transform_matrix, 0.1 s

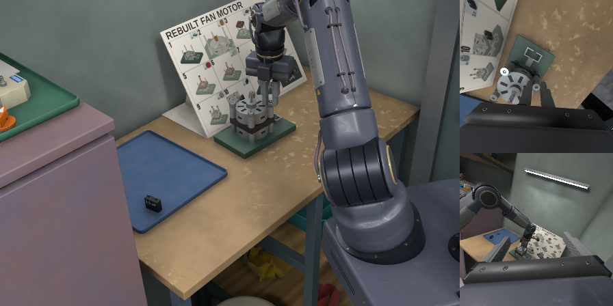R 349 -121 489, 55 83 -7, 78 -48 39, 110. L 553 203 114, 0 0 -100, -62 -78 0, 16. Base. Camera -668 588 857, 80 -18 -58, -25 -97 -5
right matrix: -0.294 0.784 0.547 0.349 0.270 -0.481 0.834 -0.121 0.917 0.393 -0.070 0.489; gripper: 0.110
left matrix: 0.782 -0.623 -0.004 0.553 -0.623 -0.782 0.000 0.203 -0.003 0.002 -1.000 0.114; gripper: 0.016
base: 0.000 0.000 0.000

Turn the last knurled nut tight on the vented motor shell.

right matrix: -0.295 0.783 0.547 0.349 0.270 -0.480 0.834 -0.121 0.916 0.394 -0.070 0.489
left matrix: 0.764 -0.645 -0.004 0.553 -0.645 -0.764 0.000 0.203 -0.003 0.003 -1.000 0.114; gripper: 0.000
